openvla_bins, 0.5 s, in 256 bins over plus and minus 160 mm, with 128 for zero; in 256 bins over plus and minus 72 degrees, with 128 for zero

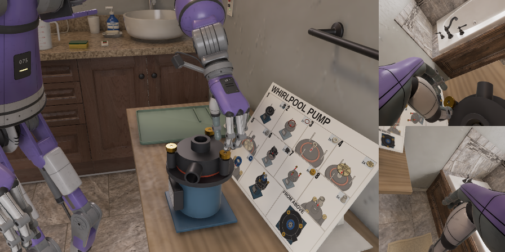R -289 151 526, -1 89 45, 89 21 -40, 96, tips 15 -12 123, 21 106 124, 4 106 125, -13 107 122. L 77 30 742, -1 89 45, -45 -41 79, 33, tips 15 -23 124, 24 -71 125, 6 -71 125, -10 -40 66. Base. Camera 596, 1 -89 -45

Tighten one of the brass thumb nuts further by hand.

128 128 128 128 128 128 255 128 128 128 128 128 128 128 128 128 128 128 128 129 132 129 128 127 128 76 128 125 128 128 130 128 127 129 128 128 128 128 128 128 128
